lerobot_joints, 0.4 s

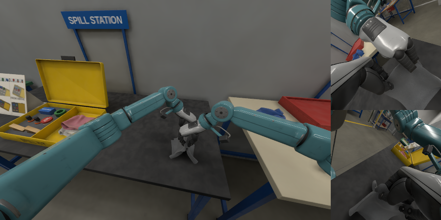R joints 88 29 -87 92 100 -56 -33, 484 -25 102, -1 0 -100, 1 100 0, 0, tips 15 35 124, 19 51 124, 5 49 126. L joints 79 7 -63 57 87 -73 -49, 566 -24 103, 1 0 -100, 1 100 0, 0, tips 16 -35 125, 20 -50 125, 2 -46 125. Torso joints 282. Base. Camera 164 15 531, 79 14 -60, 17 -99 0
{"right_j1.pos": 87.6, "right_j2.pos": 29.4, "right_j3.pos": -86.6, "right_j4.pos": 91.8, "right_j5.pos": 100.2, "right_j6.pos": -56.2, "right_j7.pos": -33.3, "right_grip.pos": 0, "right_thumb_x.pos": 15.3, "right_thumb_y.pos": 35.4, "right_thumb_z.pos": 124.2, "right_index_x.pos": 19.0, "right_index_y.pos": 51.2, "right_index_z.pos": 123.9, "right_middle_x.pos": 5.5, "right_middle_y.pos": 49.3, "right_middle_z.pos": 125.9, "left_j1.pos": 78.7, "left_j2.pos": 7.0, "left_j3.pos": -62.8, "left_j4.pos": 57.4, "left_j5.pos": 87.1, "left_j6.pos": -73.4, "left_j7.pos": -49.2, "left_grip.pos": 0, "left_thumb_x.pos": 16.2, "left_thumb_y.pos": -34.8, "left_thumb_z.pos": 124.7, "left_index_x.pos": 20.4, "left_index_y.pos": -50.2, "left_index_z.pos": 125.2, "left_middle_x.pos": 2.5, "left_middle_y.pos": -46.1, "left_middle_z.pos": 124.8, "t1.pos": 281.6, "forward.pos": 0.0, "left.pos": 0.0, "turn_left.pos": 0.0}

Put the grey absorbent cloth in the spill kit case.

{"right_j1.pos": 90.7, "right_j2.pos": 30.9, "right_j3.pos": -85.1, "right_j4.pos": 96.2, "right_j5.pos": 100.9, "right_j6.pos": -59.0, "right_j7.pos": -28.8, "right_grip.pos": 0, "right_thumb_x.pos": 18.7, "right_thumb_y.pos": 67.1, "right_thumb_z.pos": 109.8, "right_index_x.pos": 19.8, "right_index_y.pos": 34.5, "right_index_z.pos": 115.6, "right_middle_x.pos": 4.8, "right_middle_y.pos": 36.8, "right_middle_z.pos": 118.6, "left_j1.pos": 80.3, "left_j2.pos": 8.8, "left_j3.pos": -61.8, "left_j4.pos": 63.7, "left_j5.pos": 87.3, "left_j6.pos": -75.9, "left_j7.pos": -43.5, "left_grip.pos": 0, "left_thumb_x.pos": 19.6, "left_thumb_y.pos": -68.7, "left_thumb_z.pos": 109.2, "left_index_x.pos": 18.8, "left_index_y.pos": -29.7, "left_index_z.pos": 114.8, "left_middle_x.pos": 5.4, "left_middle_y.pos": -37.0, "left_middle_z.pos": 119.4, "t1.pos": 281.7, "forward.pos": 0.0, "left.pos": 0.1, "turn_left.pos": 0.0}
